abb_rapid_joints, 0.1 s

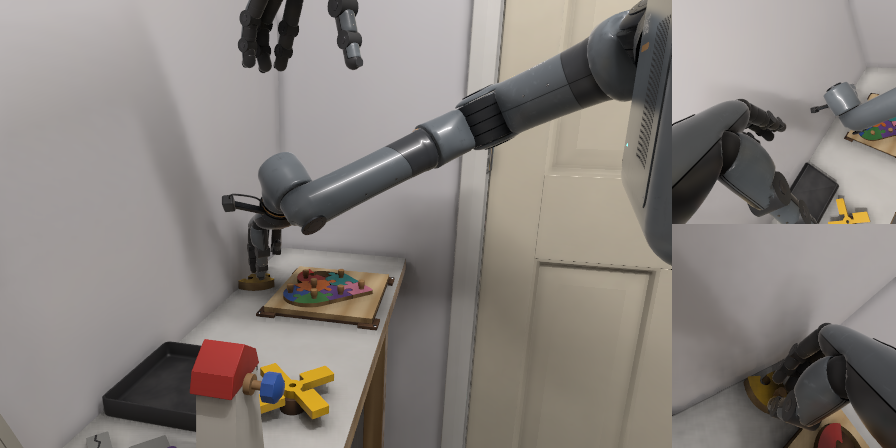R joints 55 45 -76 80 31 -73 111, 688 -244 39, 8 2 -100, 66 -75 4, 15, tips 17 30 123, 25 62 125, 6 62 125, -13 40 66. L joints 103 63 -66 114 -94 81 -118, 450 -2 402, 0 0 -100, -96 26 0, 96, tips 17 13 122, 29 -106 123, 6 -107 125, -18 -107 121. Torso joints 681. Base. Camera 181 509 376, 41 -87 -27, -91 -42 1
T_ROB_R: MoveAbsJ [55.2,45.3,-76.1,79.6,30.9,-73.4,111.3], vmax, fine, tool0;
T_ROB_R: g_MoveTo 15.0;
T_ROB_R: Set_thumb [16.5,30.2,123.3];
T_ROB_R: Set_index [24.8,61.8,124.8];
T_ROB_R: Set_middle [5.6,61.7,124.6];
T_ROB_R: Set_ring [-13.1,40.5,66.4];
T_ROB_L: MoveAbsJ [103.2,63.3,-66.2,114.4,-94.3,80.7,-118.1], vmax, fine, tool0;
T_ROB_L: g_MoveTo 96.0;
T_ROB_L: Set_thumb [16.8,12.7,121.9];
T_ROB_L: Set_index [29.1,-106.0,123.5];
T_ROB_L: Set_middle [5.6,-106.9,124.6];
T_ROB_L: Set_ring [-18.0,-107.0,121.0];
Set_torso [681.0];
Set_base [0.0,0.0,0.0];

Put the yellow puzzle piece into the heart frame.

T_ROB_R: MoveAbsJ [55.0,45.1,-76.3,79.4,30.6,-73.2,111.6], vmax, fine, tool0;
T_ROB_R: g_MoveTo 8.0;
T_ROB_R: Set_thumb [16.5,33.7,123.3];
T_ROB_R: Set_index [23.8,56.8,124.8];
T_ROB_R: Set_middle [5.6,56.8,124.5];
T_ROB_R: Set_ring [-13.2,40.5,66.5];
